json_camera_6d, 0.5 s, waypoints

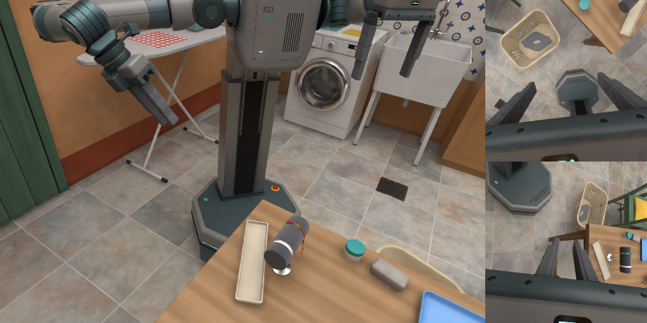R -184 -104 767, 47 64 60, 74 8 -66, 28. L 326 -209 734, -8 81 59, -95 12 -29, 128. Camera 1418, 8 -81 -58
{"right": {"position": [-0.184, -0.104, 0.767], "rotation": [0.474, -0.763, 0.439, 0.743, 0.079, -0.665], "gripper": 0.028}, "left": {"position": [0.326, -0.209, 0.734], "rotation": [0.308, 0.578, -0.756, -0.948, 0.123, -0.292], "gripper": 0.128}}

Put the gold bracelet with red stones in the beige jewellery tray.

{"right": {"position": [-0.150, -0.039, 0.781], "rotation": [0.667, -0.745, -0.023, 0.261, 0.263, -0.929], "gripper": 0.028}, "left": {"position": [0.326, -0.209, 0.734], "rotation": [0.308, 0.577, -0.757, -0.948, 0.122, -0.293], "gripper": 0.128}}
